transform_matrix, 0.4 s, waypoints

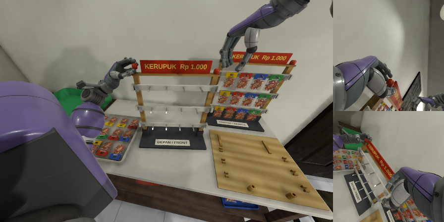R 564 146 1178, 0 0 -100, 34 94 0, 30, tips 15 24 124, 21 69 125, 3 69 125, -12 70 121. L 420 469 1141, 48 -83 27, -68 -55 -48, 27, tips 15 -24 124, 24 -67 126, 6 -65 126, -10 -43 56. Base. Head 42 38. Camera 165 58 1277, 59 53 -62, 67 -74 0
right matrix: -0.939 0.343 -0.002 0.564 0.343 0.939 0.001 0.146 0.002 0.000 -1.000 1.178; gripper: 0.030; thumb: 0.015 0.024 0.124; index: 0.021 0.069 0.125; middle: 0.003 0.069 0.125; ring: -0.012 0.070 0.121
left matrix: -0.550 -0.681 0.483 0.420 -0.050 -0.551 -0.833 0.469 0.834 -0.482 0.269 1.141; gripper: 0.027; thumb: 0.015 -0.024 0.124; index: 0.024 -0.067 0.126; middle: 0.006 -0.065 0.126; ring: -0.010 -0.043 0.056
base: 0.000 0.000 0.000
head: 0.732 0.664

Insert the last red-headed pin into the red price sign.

right index: 0.021 0.070 0.126; middle: 0.003 0.070 0.125; ring: -0.013 0.070 0.122
left matrix: -0.550 -0.681 0.483 0.418 -0.050 -0.551 -0.833 0.473 0.834 -0.482 0.269 1.142; gripper: 0.032; thumb: 0.015 -0.023 0.124; index: 0.024 -0.070 0.125; middle: 0.006 -0.070 0.126; ring: -0.010 -0.040 0.066
